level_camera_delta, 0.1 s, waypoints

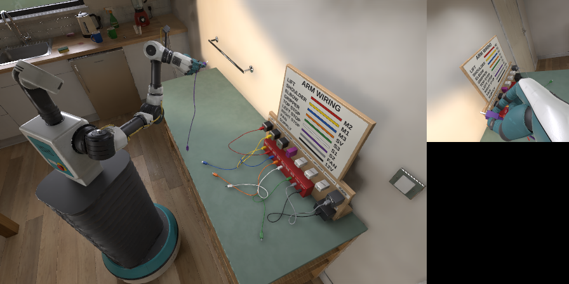R -85 507 983, 75 49 45, 51 1 -86, 2, tips 17 35 125, 16 57 126, 7 46 62, -10 43 55, -22 42 50. Base. Camera 1039, -5 72 69, 100 6 0

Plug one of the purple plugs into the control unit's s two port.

R500464500500500500499t502515495i503484494m500500500r500500500l500500500 B500501500
